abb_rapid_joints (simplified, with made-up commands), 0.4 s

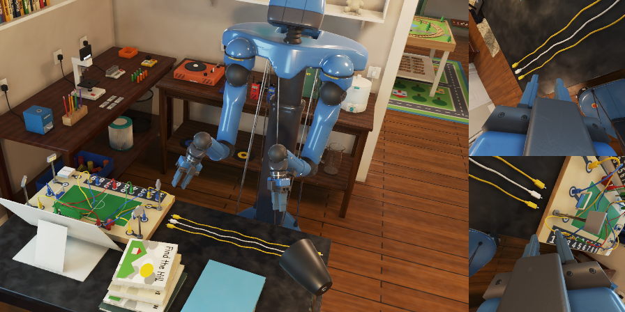R joints 5 11 122 -19 -111 -53, 507 -320 138, 29 -34 -89, 55 -71 45, 35. L joints -26 9 123 -26 -112 -32, 496 116 140, 43 24 -87, -57 -67 -47, 35. Torso joints 597. Base. Camera 1932 271 1306, -81 -21 -55, -29 95 8
T_ROB_R: MoveAbsJ [4.7,10.6,121.9,-19.4,-111.5,-53.4], v10, fine, tool0;
T_ROB_R: g_MoveTo 35.0;
T_ROB_L: MoveAbsJ [-25.7,8.9,123.1,-25.9,-111.6,-31.6], v10, fine, tool0;
T_ROB_L: g_MoveTo 35.0;
Set_torso [596.8];
Set_base [0.0,0.0,0.0];

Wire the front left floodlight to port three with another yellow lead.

T_ROB_R: MoveAbsJ [-1.6,15.8,109.2,-32.7,-111.3,-68.5], v150, fine, tool0;
T_ROB_L: MoveAbsJ [-21.5,11.4,114.9,-36.4,-111.5,-56.3], v200, fine, tool0;
Set_base [0.0,0.1,0.0];
